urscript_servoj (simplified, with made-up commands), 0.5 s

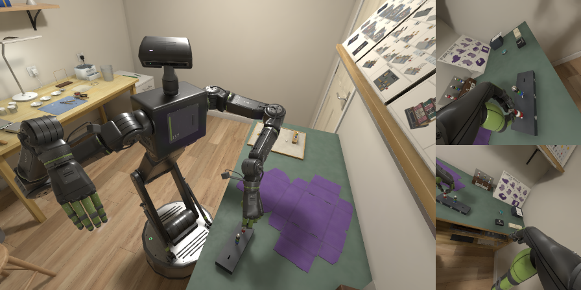R joints -26 68 82 129 93 -110 18, 256 -441 341, 0 0 -100, 100 0 0, 96, tips 15 -12 123, 21 106 124, 4 106 125, -13 107 122, -28 104 102. L joints 89 22 -107 97 60 -44 46, 497 -27 97, 1 1 -100, -71 70 0, 7, tips 15 -36 124, 23 -59 125, 6 -58 125, -10 -42 57, -22 -41 52. Torso joints 451. Base. Camera 724 -485 835, -53 60 -60, 72 69 6
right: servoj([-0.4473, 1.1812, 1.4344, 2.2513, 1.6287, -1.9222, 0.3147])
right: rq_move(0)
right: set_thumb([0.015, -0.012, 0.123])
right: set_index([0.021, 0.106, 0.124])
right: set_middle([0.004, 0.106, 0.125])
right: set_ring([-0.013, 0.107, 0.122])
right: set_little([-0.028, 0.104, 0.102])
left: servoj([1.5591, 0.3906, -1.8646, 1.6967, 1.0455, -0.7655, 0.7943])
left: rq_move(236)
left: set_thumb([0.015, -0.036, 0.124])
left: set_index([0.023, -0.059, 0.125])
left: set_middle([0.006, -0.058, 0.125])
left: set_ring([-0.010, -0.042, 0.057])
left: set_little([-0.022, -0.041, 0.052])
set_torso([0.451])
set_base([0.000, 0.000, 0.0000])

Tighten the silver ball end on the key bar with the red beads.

right: servoj([-0.4457, 1.1869, 1.4365, 2.2486, 1.6317, -1.9246, 0.3174])
left: servoj([1.4629, 0.3883, -1.7138, 1.4481, 1.7609, -0.7763, -0.4622])
left: rq_move(255)
left: set_thumb([0.015, -0.047, 0.121])
left: set_index([0.022, -0.053, 0.123])
left: set_middle([0.006, -0.053, 0.123])
left: set_little([-0.021, -0.041, 0.051])
set_torso([0.449])
